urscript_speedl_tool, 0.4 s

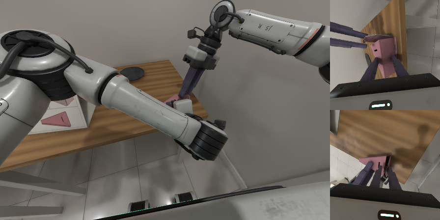R 85 303 364, -31 93 -17, 81 36 46, 22. L 23 350 305, -22 57 79, 16 82 -55, 51. Base. Head -9 49. Camera 402, 0 75 66, 100 0 0

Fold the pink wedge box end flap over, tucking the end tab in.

speedl(in_tool([0.000, -0.064, 0.033, -0.36, 0.00, 0.00]), a=5) # right
rq_move(211) # right
speedl(in_tool([0.000, 0.000, 0.000, 0.00, 0.00, 0.00]), a=5) # left
rq_move(158) # left
set_base([0.000, 0.000, 0.000])
set_head([0.00, 0.00])
